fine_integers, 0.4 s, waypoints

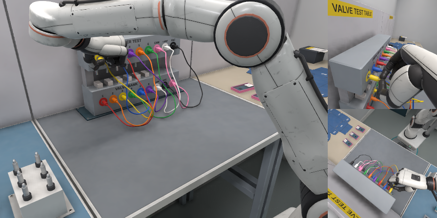R 723 213 1057, 56 -17 -81, 12 -95 28, 0, tips 23 56 156, 26 76 158, 9 62 105, -14 57 94, -30 55 85. Base. Camera -83 460 1312, 77 -45 -45, -50 -87 1
72271,21287,105741,27720,2937,8233,0,2337,5604,15569,2615,7613,15809,863,6157,10495,-1405,5670,9366,-2998,5510,8503,0,0,0

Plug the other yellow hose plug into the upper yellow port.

73244,21629,105845,27729,2927,8190,0,2467,5998,15258,2724,7015,15454,864,6157,10195,-1404,5760,9023,-3014,5604,8161,-40,-13,0
